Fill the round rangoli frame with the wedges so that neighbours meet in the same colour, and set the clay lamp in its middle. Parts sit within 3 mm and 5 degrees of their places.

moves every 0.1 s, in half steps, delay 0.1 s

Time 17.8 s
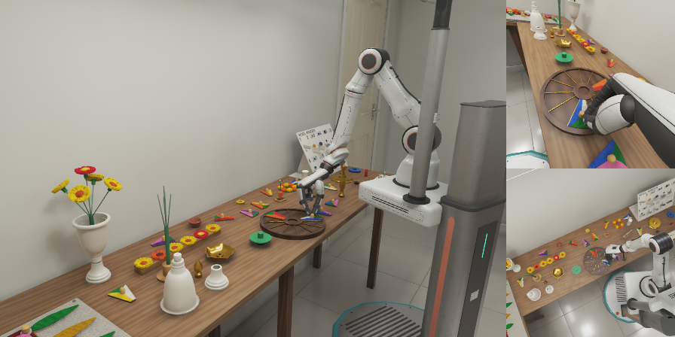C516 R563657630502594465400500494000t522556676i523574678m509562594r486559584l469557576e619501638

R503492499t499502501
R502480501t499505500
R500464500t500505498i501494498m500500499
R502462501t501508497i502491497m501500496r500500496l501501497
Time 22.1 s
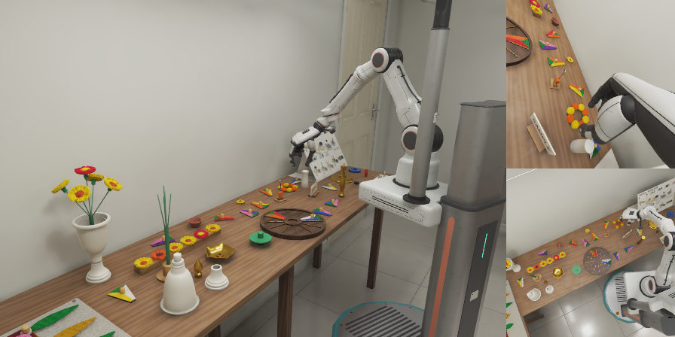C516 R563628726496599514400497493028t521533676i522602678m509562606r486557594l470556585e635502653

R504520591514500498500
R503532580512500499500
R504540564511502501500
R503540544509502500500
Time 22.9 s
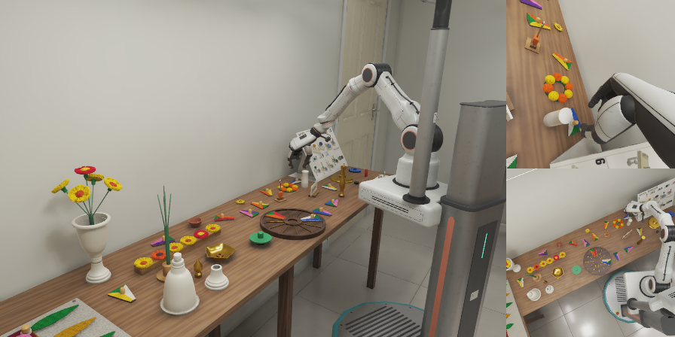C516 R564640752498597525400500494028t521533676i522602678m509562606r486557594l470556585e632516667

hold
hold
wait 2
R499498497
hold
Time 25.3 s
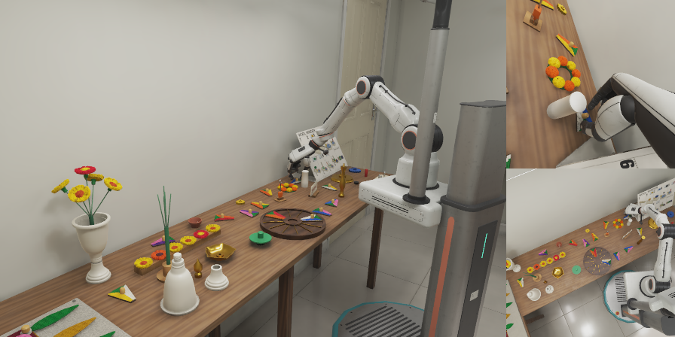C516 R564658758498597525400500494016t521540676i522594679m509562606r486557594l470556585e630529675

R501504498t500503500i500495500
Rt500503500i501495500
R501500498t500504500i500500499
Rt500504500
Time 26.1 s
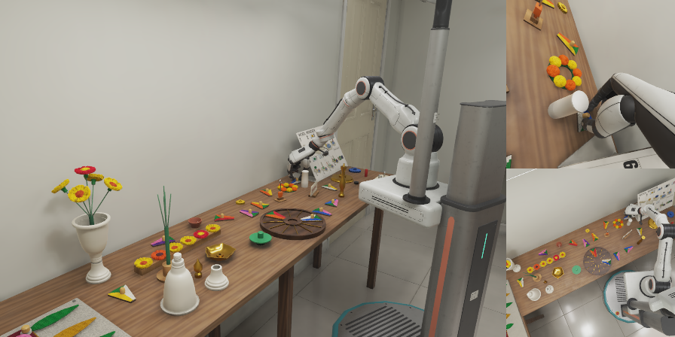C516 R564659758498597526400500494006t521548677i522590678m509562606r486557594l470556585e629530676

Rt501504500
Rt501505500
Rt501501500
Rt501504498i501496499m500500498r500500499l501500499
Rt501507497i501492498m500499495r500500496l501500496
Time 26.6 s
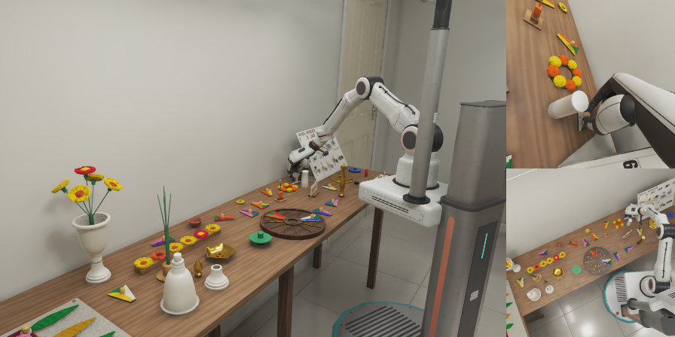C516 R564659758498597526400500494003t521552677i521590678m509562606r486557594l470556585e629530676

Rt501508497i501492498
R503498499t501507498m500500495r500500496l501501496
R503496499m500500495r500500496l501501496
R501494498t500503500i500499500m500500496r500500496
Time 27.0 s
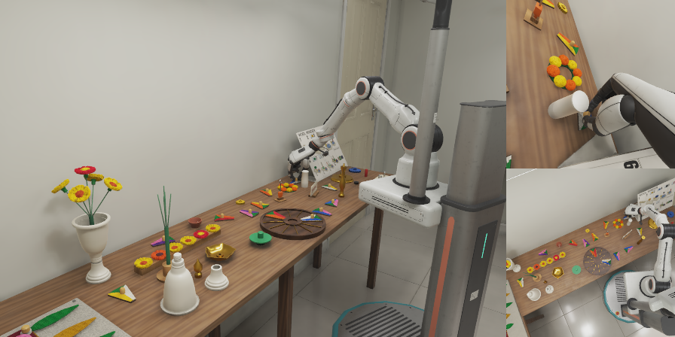C516 R564659758498597525400500494000t521554675i522586677m509562600r486557589l470557580e629530676

Rt500501500i500499500m500500496r500501496l500500497
Ri500499500m500500496l500501497
R503496499t500503499i500497499m500501497r499502498
R503492499
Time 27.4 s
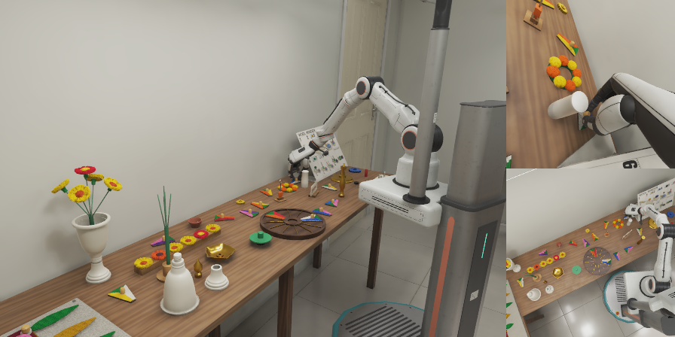C516 R564659757498597526400500494000t521554676i522587677m510562594r486558584l470558576e629529675

R502484501
R500472500i500498500
R501460498
R488442492502506501500
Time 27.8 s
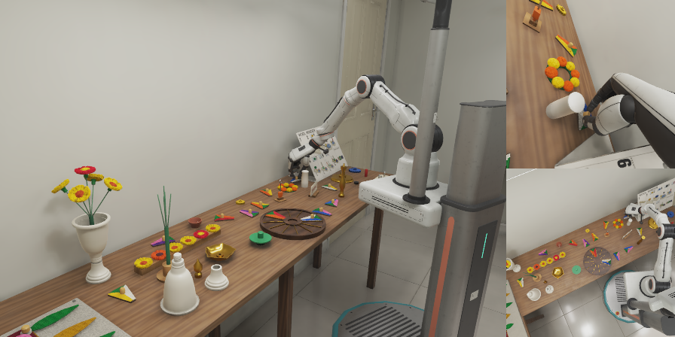C516 R564654758498597526400499494000t521554676i522587678m510563593r486559583l470558575e630526674

R469428482503518504500
R445426466504530504500i501496499
R432438448504538504500t501505499i501495499m500500499r500501499
R427456435504544504500t501506498i501494498m500501498r500502498l500501499
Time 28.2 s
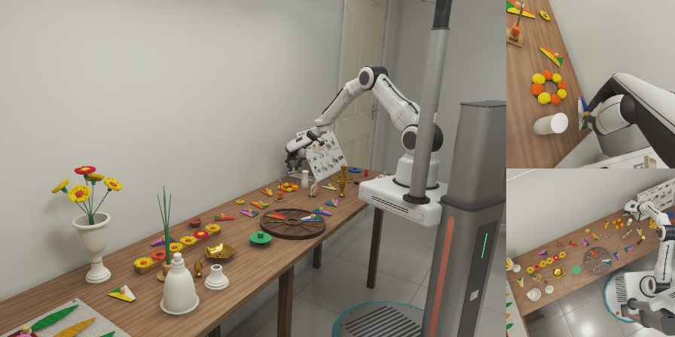C516 R555640753499596528401496510000t521554676i522587678m510563593r486559583l470558575e627514662

R431474428504546504500t501507498i501493498m500501497r500501497l500501498
R435486423503546504500t501508498i501492498r500501497l500501498
R442492422499546502500t501509497
R443494421500546500500m500500499
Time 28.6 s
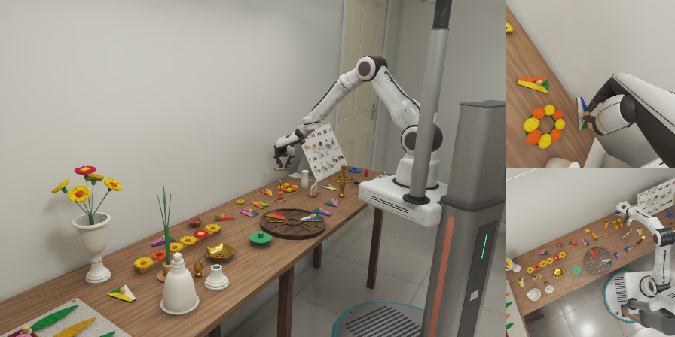C516 R540635737506596528411492544000t521555676i522586678m510564590r486560580l469559573e619507648

R443494421500546500500i501491497
R445496417498546499500
R447496418496546498500
R448498416496546498500
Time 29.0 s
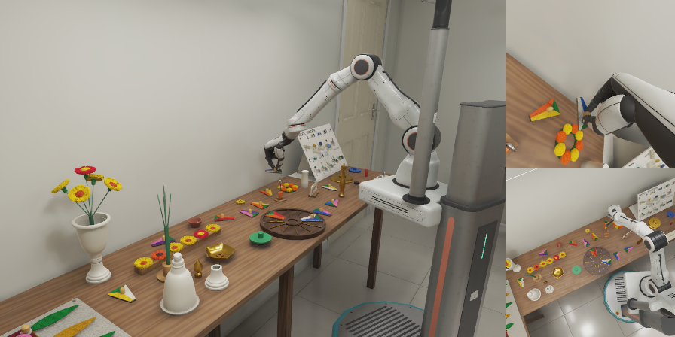C516 R528634720514596522432493573000t521555676i522586677m510564590r486561580l469559573e609508637

R450498415497546501500
R454500413497544501500
R461502412496544500500
R469504409496546500500
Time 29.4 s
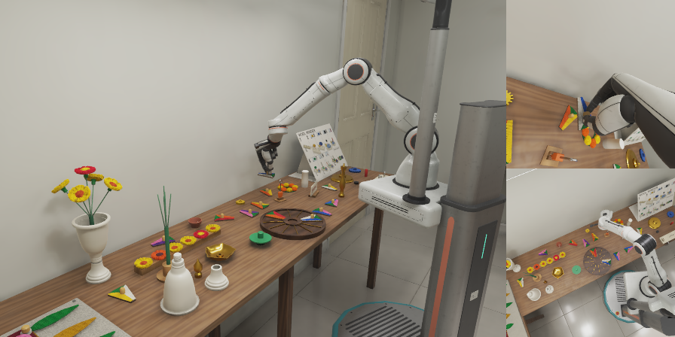C516 R517634700519597514461495592000t521555676i522586677m510564590r486561580l469559573e599513629

R478504409496546500500
R491504411496546500500
R501506411496546500500
R510506411496546498500
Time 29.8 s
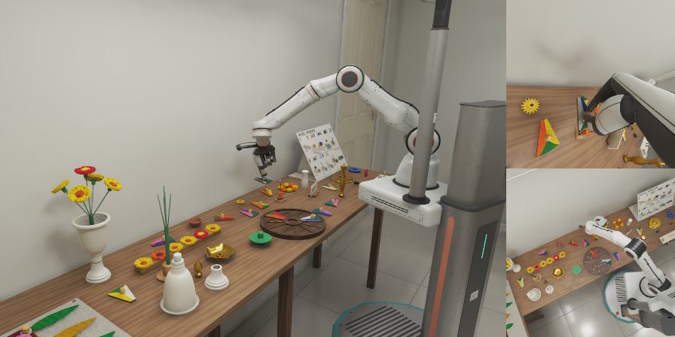C516 R514635680520598503496497600000t521555676i522586677m510564590r486561580l469559573e592519621

R517506412495546497500
R520506414494546499500
R523506418496546500500
R525506419496546498500
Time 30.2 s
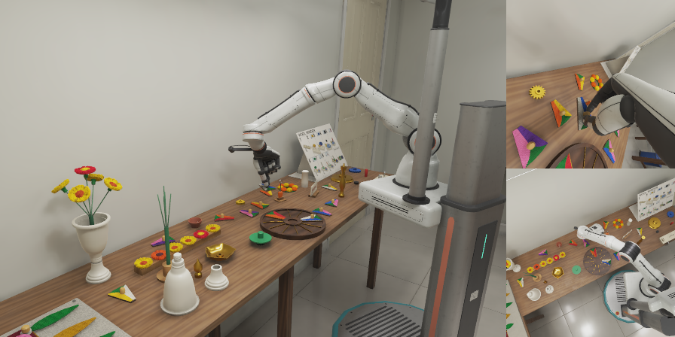C516 R517636660519598493531501595000t521555676i522586677m510564590r486561580l469559573e588522615

R525506419496546498500
R524504420496546500500
R524504420496546500500
R524504420496548498500
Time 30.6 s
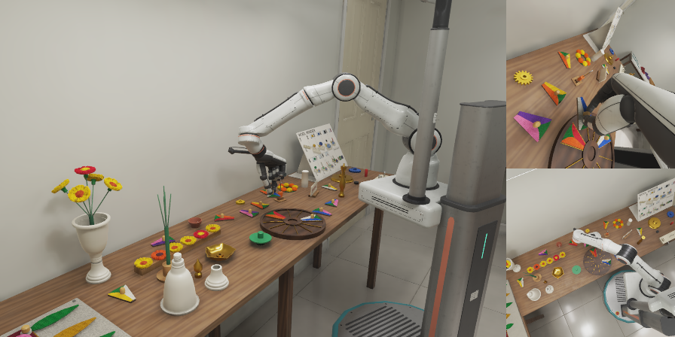C516 R522638641515598485562503578000t521555676i522586677m510564590r486561580l469559573e586524611

R520506423496546498500
R517506426496546498500
R517506426496548498500
R514510427496546498500
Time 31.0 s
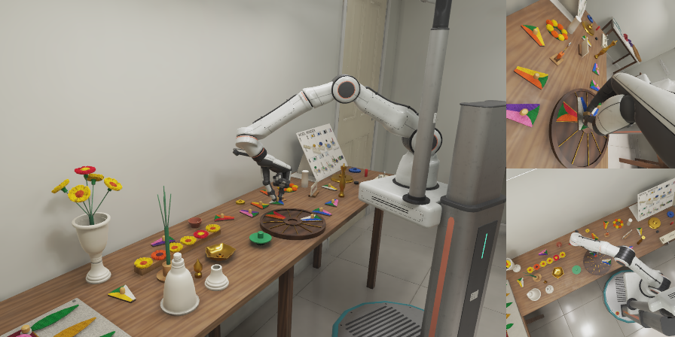C516 R525639623509598480586503552000t521555676i522586677m510564590r486561580l469559573e585526608

R512514426495546497500
R509518433496544496500
R507522441497540496500
R503530453497534496500
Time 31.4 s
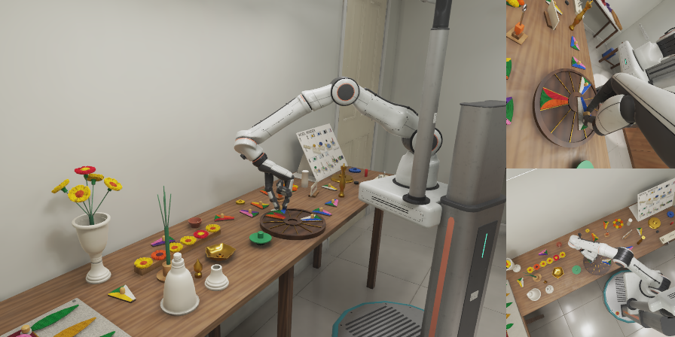C516 R527642607504597476598501520000t521555676i522586677m510564590r486561580l469559573e583529607

R503536466496526498500
R502530479496516498500
R501514494
Rt500507498i501493498r499501499l500500499
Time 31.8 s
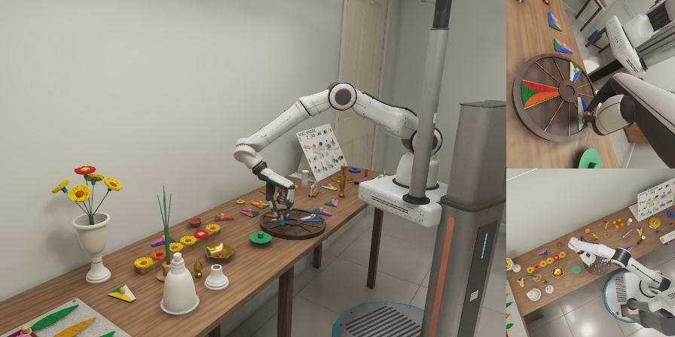C516 R528649600502597475600499504000t521555676i522586677m510564590r486561580l469559573e581533606

Rt500504499i501496499
R501498503499500502500t499503500i500497500m499500501r500500501l501499501
R502498501i500497499m499499503r500499502l501499502
R500500500t500504499r500499503l501499503
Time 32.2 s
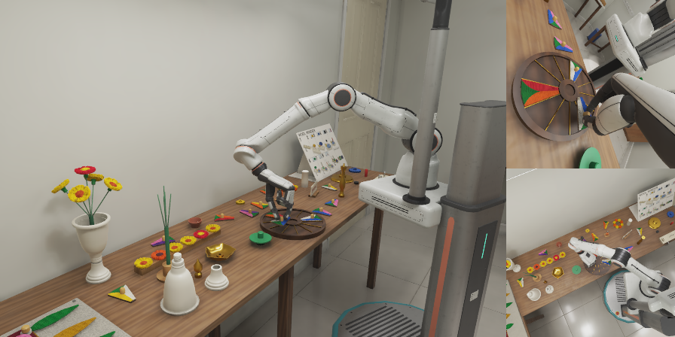C516 R527649600502597474600499504000t521554676i522587678m509564590r486561580l469559573e582532607

R495504497499502502500i501495499m500500503
R491508496499504502500
R495516497
R498522499
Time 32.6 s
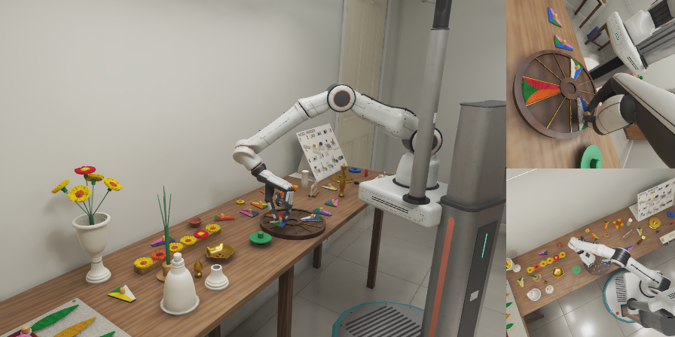C516 R526650600500596474600500502000t521554676i522586678m509563593r486560583l469558575e580535607

R502524501
R502520501
R503518499
R503514499
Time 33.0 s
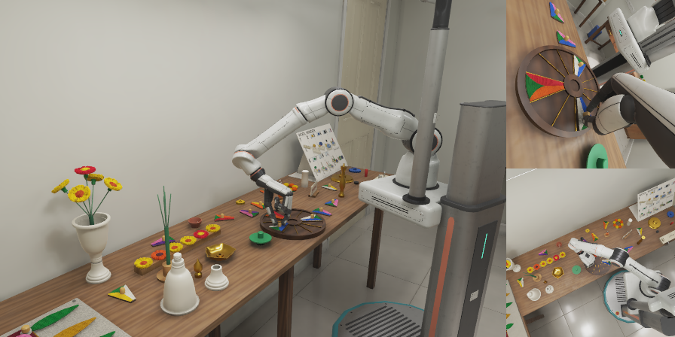C516 R526656600501596474600500502000t521554676i522587678m509563593r486560583l469558575e579538607

hold
Rt501505499
R502504501t501506498i500494498m500500499r500500499
Rt502507498i501493498m500500498r500501498l501501499
Rt501505499i501494499l500501499
R503500499t501501500i501498500m500500501r500500501l500499500
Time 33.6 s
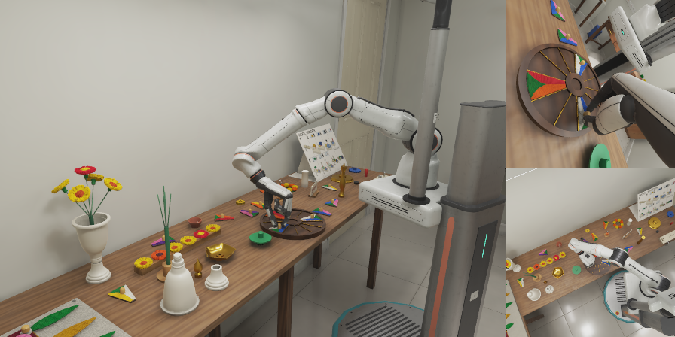C516 R525657600500596474600500502000t521554676i522586678m509563592r486561581l469559574e579538607

R503496499t500499500i500501500l500499501
Rt500498500i500502500
R502494501t500501500i500499500
R502486501t500500499i499500500
R502480501t500497500i499503500
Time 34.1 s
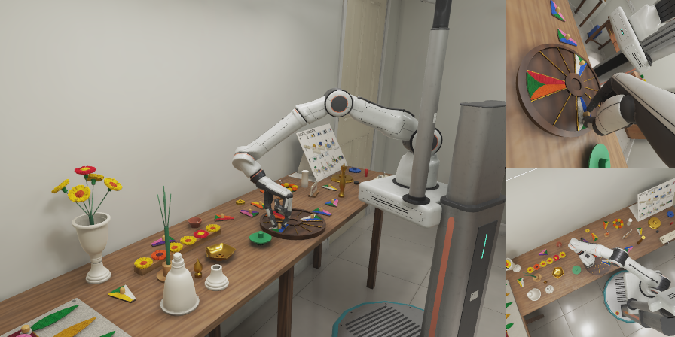C516 R525656600500596474600500502001t521553677i523588678m509563593r486560583l469558575e579537607

R503474499t500486500i499510499m500500503r500499503l501500502
R503468499t500482501i499514500m500501505r500500504l501498506
R503462499t501485500m499502505r500501505
R504460504i500503500m500500503r500500503l501499505
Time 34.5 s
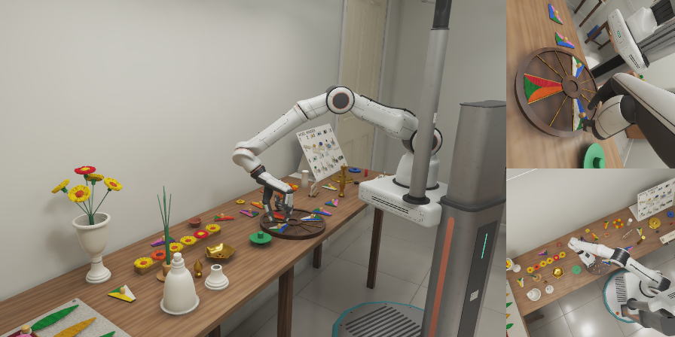C516 R525650600500596474600500502023t521538677i521600678m509564597r486560587l469556579e581533607

R514454522501494503500i500499500m500500503r500500503
R523448545504486506500m500500503l501500503
R535452569505480507500m500500503r500499502
R541466583508476506500
